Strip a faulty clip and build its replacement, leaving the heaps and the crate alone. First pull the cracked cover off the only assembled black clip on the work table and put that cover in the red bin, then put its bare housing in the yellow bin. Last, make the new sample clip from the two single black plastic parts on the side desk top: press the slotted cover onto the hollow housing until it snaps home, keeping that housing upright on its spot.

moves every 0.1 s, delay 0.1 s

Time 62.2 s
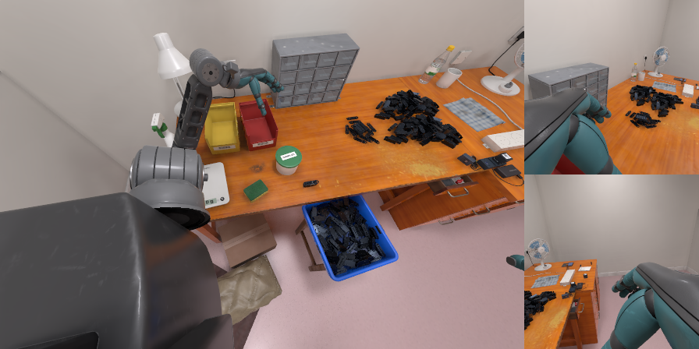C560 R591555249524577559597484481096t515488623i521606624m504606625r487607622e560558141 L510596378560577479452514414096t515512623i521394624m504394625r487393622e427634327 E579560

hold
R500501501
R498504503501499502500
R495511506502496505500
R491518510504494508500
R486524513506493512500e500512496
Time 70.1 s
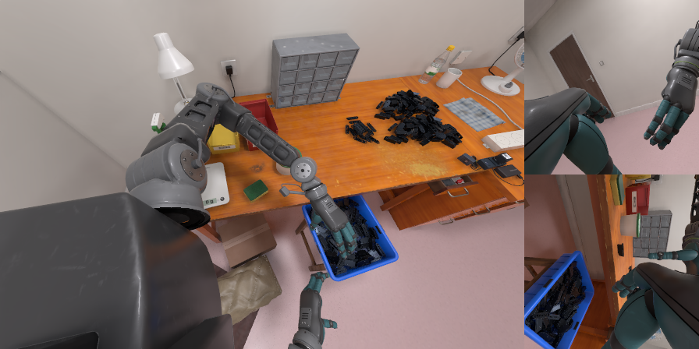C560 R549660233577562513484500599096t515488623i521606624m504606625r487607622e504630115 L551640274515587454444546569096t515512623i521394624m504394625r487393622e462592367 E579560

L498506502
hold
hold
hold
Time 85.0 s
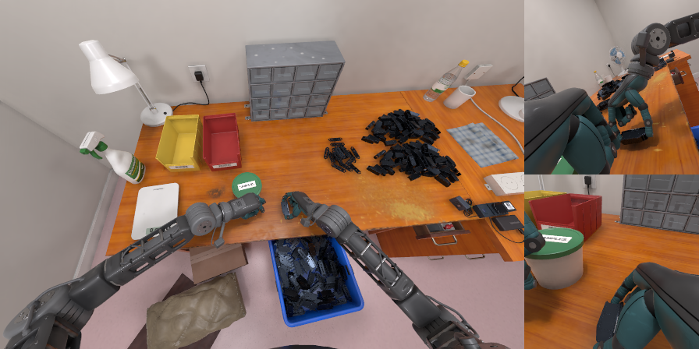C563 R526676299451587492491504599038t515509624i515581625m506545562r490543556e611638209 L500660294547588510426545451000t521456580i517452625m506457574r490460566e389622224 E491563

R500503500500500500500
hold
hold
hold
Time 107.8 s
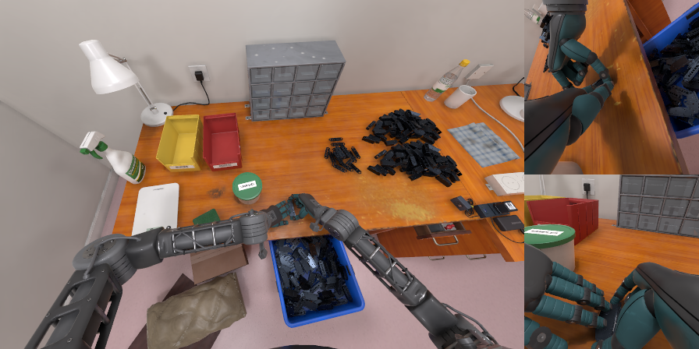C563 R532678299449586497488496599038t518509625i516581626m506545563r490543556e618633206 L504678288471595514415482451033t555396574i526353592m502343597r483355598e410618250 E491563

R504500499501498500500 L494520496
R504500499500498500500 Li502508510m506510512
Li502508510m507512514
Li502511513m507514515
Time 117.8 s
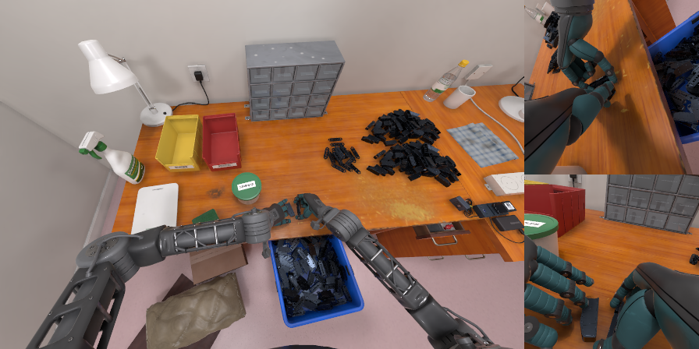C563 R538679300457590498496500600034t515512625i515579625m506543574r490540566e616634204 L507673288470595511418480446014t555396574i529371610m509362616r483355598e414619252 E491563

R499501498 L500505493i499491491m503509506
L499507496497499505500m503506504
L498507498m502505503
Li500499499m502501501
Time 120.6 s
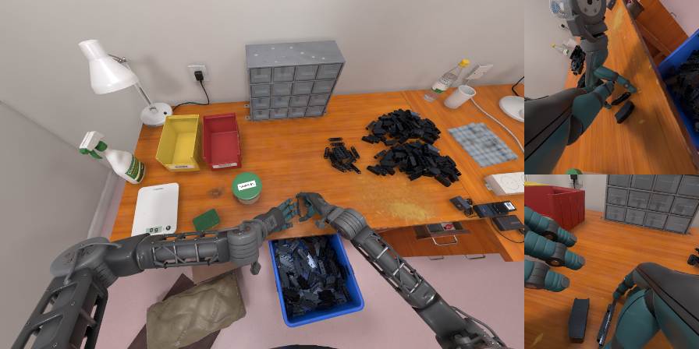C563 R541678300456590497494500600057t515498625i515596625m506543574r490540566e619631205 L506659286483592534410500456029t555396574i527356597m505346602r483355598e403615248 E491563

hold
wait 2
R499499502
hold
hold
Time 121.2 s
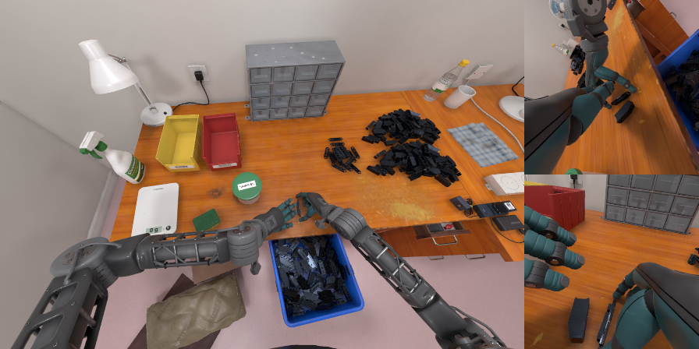C563 R541678301456590497494500600057t515498625i515596625m506543574r490540566e619632205 L506659286483592534410499456029t555396574i527356597m505346602r483355598e403615248 E491563

hold
hold
Lt509506503i498504505m499506506r500501500
Lt523530518i494515514m499541523r500521516
Lt516559537i490528522m500588510r503570519
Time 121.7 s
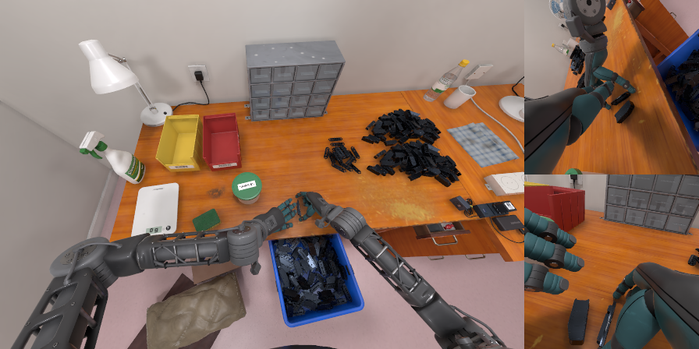C563 R541678301456590497494500600057t515498625i515596625m506543574r490540566e619632205 L506659286483592534410499456029t560399576i526359600m504351608r483357599e403615248 E491563

Lt484583545i491528519m502595472r507597486
Lt446585532m502562453r507575451
Lt449558514i498513506r504532455
Lt465529500r501505480
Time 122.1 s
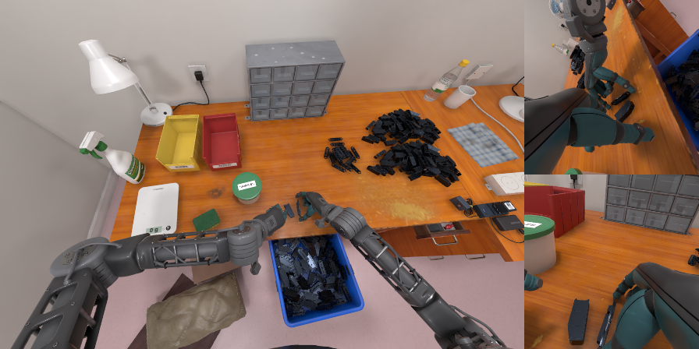C563 R541678301456590497494500600057t515498625i515596625m506543574r490540566e619632205 L506659286483592534410499456056t540492626i516389621m506455584r490459579e403615248 E491563

Lt486513497m500501494r500501493
Rt500504500i500495500 Lt493497500i500505502m500500495r500500495
R500500499i500494500 L502501501t497489500i500511501
R500500498t500504500i500495500 L504502501t498486500i500511501
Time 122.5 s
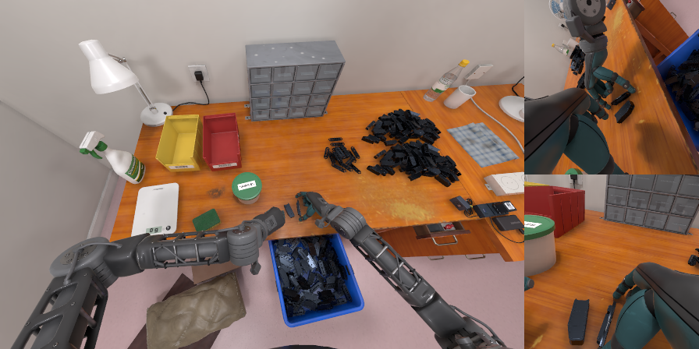C563 R541678301456590497494500600055t515499625i515594625m506543574r490540566e619632205 L506659286483592534410499456068t517510624i515395624m506457576r490460567e403615248 E491563

R501500498t500504500i500494500 L506501501t499490500i500513500
Rt500504500i500494500 L506501501t499488500i499513500
Rt500501500i500498500 L504501502t500487500i500513500
Rt500506500i500495500m500500498r500500498 L503501502t500494500i500507500
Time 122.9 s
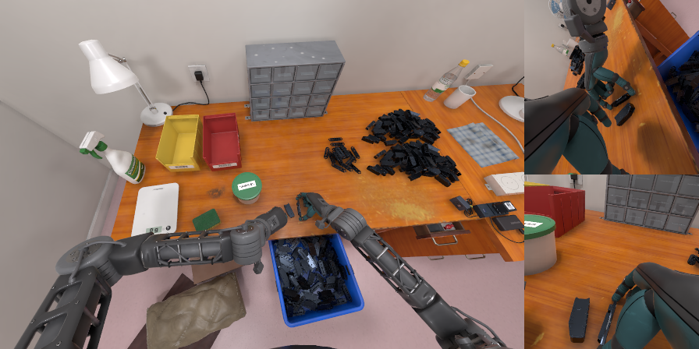C563 R541678300456590497494500600048t515502624i515588625m506543574r490540566e619631204 L509660286483592534410499456040t515491625i515415625m506456574r490460566e405616249 E491563

Rt500511500i500490500m500500497r500500497 L503500501t500496500i500504500m500500499r500500499
Rm500500497r500500497 L503500500t500499500i500503500m501500500r500499500
Rt500512500i501488500m500500497r500500497 L502501500t500498500i500504500m500500501
Rt500511500m500500497r500500497 Lt500501500i500501500m500500501r500500501
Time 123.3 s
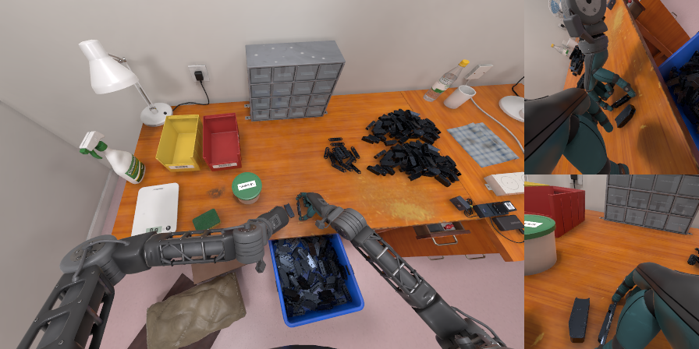C563 R541678300456590497494500600047t515504624i515588625m506543572r490540564e619631204 L510660287483592534410499456031t515485625i515421625m506456574r490460565e406616250 E491563

Rm500500497r500500497 L500500500t500495500i500505500m500500499r500500499
Rm500500497r500500497 Lt500497500i500501500m500500499r500501500
R500499500 Lt500496500i500504500
R502492500m500500497r500501497 L501500501t500500499i500499500r500500501
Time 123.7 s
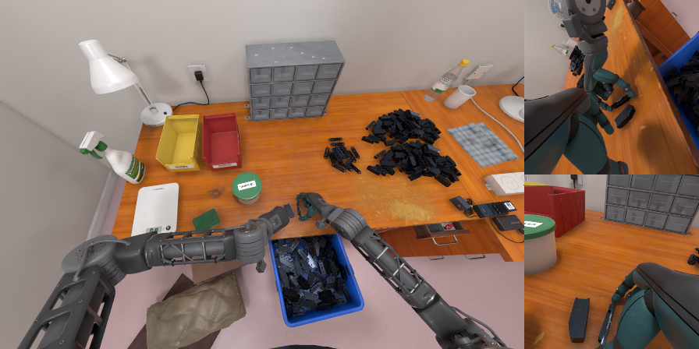C563 R541678300456590497494500600047t515504624i515588625m506543567r490540559e619631204 L510660286483592534410499456026t515482625i515425625m506456574r490460566e407616250 E491563

R504482501 L502500502t500501500
R507473506502499499500m500500497 L508502505500501500500t500501500m500500501
R509468513505498498500t501511500m500501498r500501499 L514504508501502500500e512499509
R511467521508497496500 L522506512501503500500
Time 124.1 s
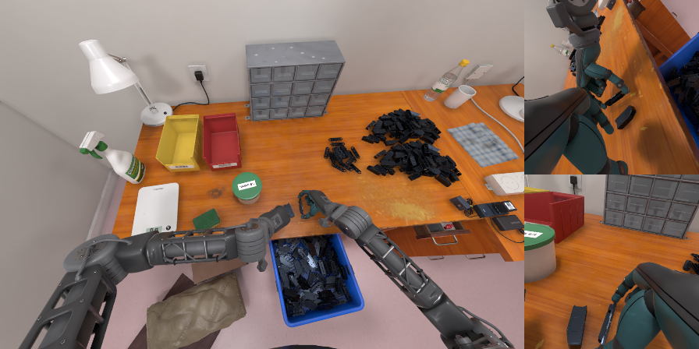C563 R543670302457590499493498600047t515504624i515588625m507544564r490541557e623628207 L512661288483592534410499457027t515482624i515424625m506457574r490460566e410616252 E491563

R511469526510496495500 L526508515500504500500
R510470527511496495500m500501499r500501499 L528510516500505500500
R510472526510496496500 L527511516501505499500
R509475524509497496500 L521515513
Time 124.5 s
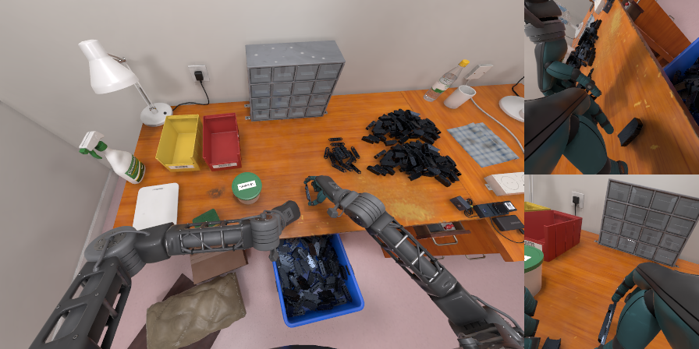C563 R548656313463592510487484598048t515504624i515588625m506545563r490542556e627625215 L524665294485592536407499463027t515482624i515424625m506457575r490460566e420617256 E491563

R508477521509497496500 L514518509500501500500
R506481517507498497500 L508518505500501500500
R505486513505498498500 L504515503
R502492508503499499500 L501508502
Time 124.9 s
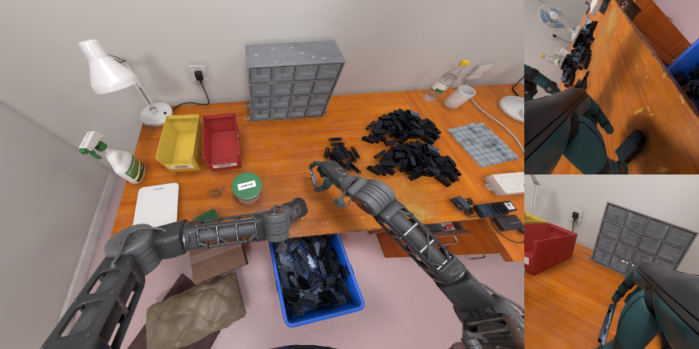C563 R551647322467593519482474595048t515504624i515588625m506545563r490543556e629622220 L529672298486592537406500465027t515482624i515424625m506457575r490460566e425619256 E491563

hold
hold
R500500500
L500501500t500495500i500505500
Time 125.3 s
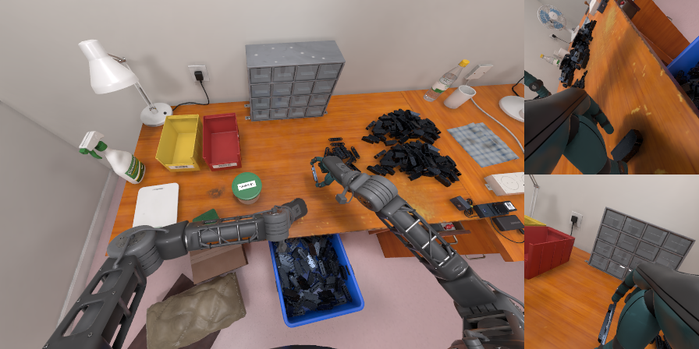C563 R552646323468592520482473594048t515504624i515588625m506545563r490543556e629622221 L529673298486592537406500465027t515482624i515424625m506457575r490460566e425619256 E491563

L499505500
L499510501t500495500i500505500
L498512501t500496500i500505500
L499511500t500496500i500505500
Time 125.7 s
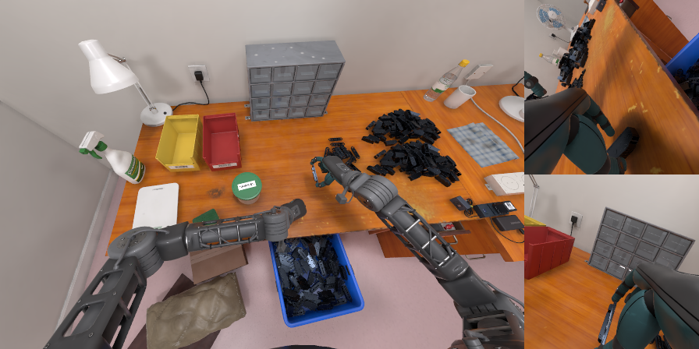C563 R552646324468592521482473594048t515504624i515588625m506545563r490543556e629622221 L529676299486592537406500465019t515477624i515429625m506457575r490460566e425620255 E491563

L499507500t500496500i500505500
Lt500496500i500505500
Lt500495500i500505500
Lt500495500i500506500
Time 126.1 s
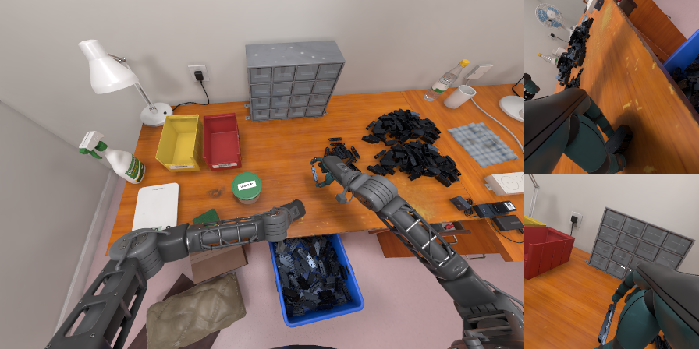C563 R552646324468592521482473594048t515504624i515588625m506545563r490543556e629622221 L529678299486592537406500465012t515473625i515435626m506457575r490460566e425621254 E491563

Lt500495500i500506500
Lt500499500i500502500
Lt501495498i501506498m500500499r500500499
Lt501491497i502510496m500500497r500500497
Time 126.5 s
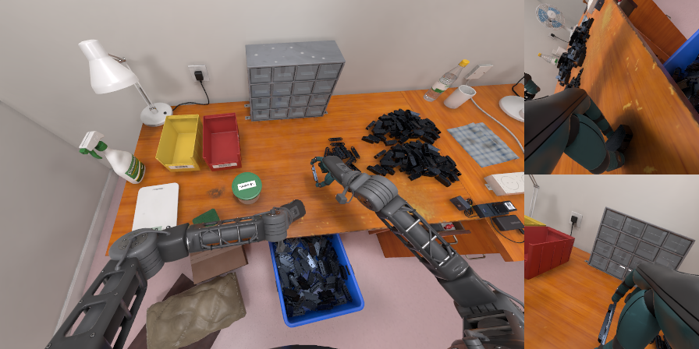C563 R552646324468592521482473594048t515504624i515588625m506545563r490543556e629622221 L529678299486592537406500465008t515470625i515438626m506456574r490460566e425621254 E491563

L500499500t501489497
R497499501 L499489500t501493498i501505498m500500497r500500497e498493505
R494498502501500499500 L497477501499499500500t501495499i500501500m500500497r500500497
R490497505 L491469503499496497500m500500497r500500497
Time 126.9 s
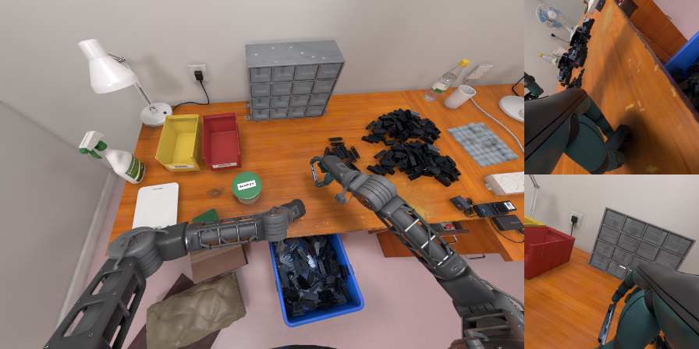C563 R550645324468592521482472594048t515504624i515588625m506545563r490543556e628623222 L528674299486592536407500464006t515470624i516440625m506456571r490460562e424619256 E491563

R487495506500500499500 L485465504499492494500t500496499i500503500m500500497r500499498
R482494508500501499500 L478463506498486491500i500504499
R479493510501501498500 L473462509497481488500
R476491511 L469463511497478486500t500494498i501505498m500500499r500499499e474500486
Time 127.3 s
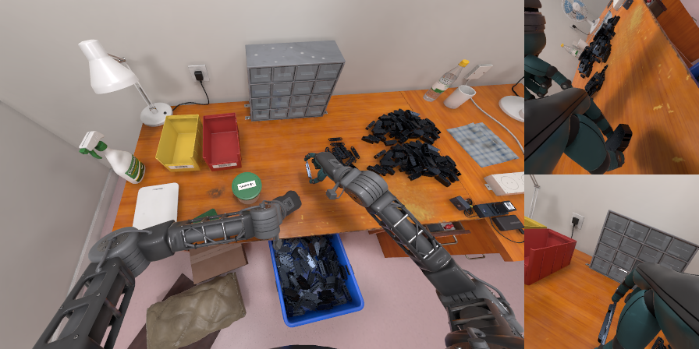C563 R545643327470593522482472594048t515504624i515588625m506545563r490543556e624626226 L521660301491594532414509450007t515470624i515439625m507456568r490459560e417618255 E491563

R473490512501500498500 L467464512498478486500t500493498i501505498m500500498e474499485
R472490512501501498500 L463469514498478486500t500492498i501506498r500499498e473499483
R472491512501501498500 L458475517497479485500t501491498i501507498m500500497r500499497
R474491512501501498500 L453482519497479486500t501490498i501508498
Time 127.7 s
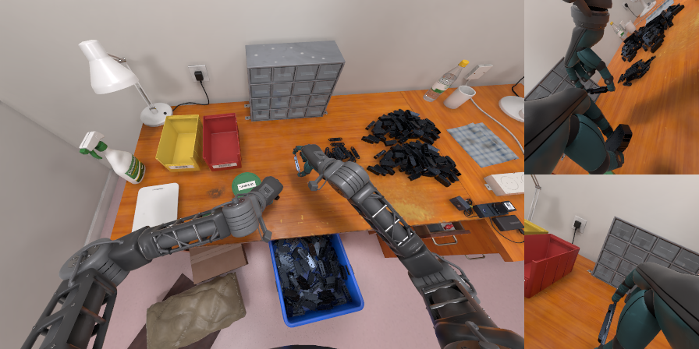C563 R533639332472593523482471594048t515504624i515588625m506545563r490543556e614631236 L506645306502596528438523425006t515469624i516440625m507456566r490458559e406618248 E491563

R476491511501501498500 L450486521497479486500t500494499i500505499m500499498
R479492509501500498500 L452489520498480487500t501493498i501506498
R481494508 L455491518498481488500t500496499i500503499
R484494508501501499500 L461493516498484490500m500500502r500501502e482494483
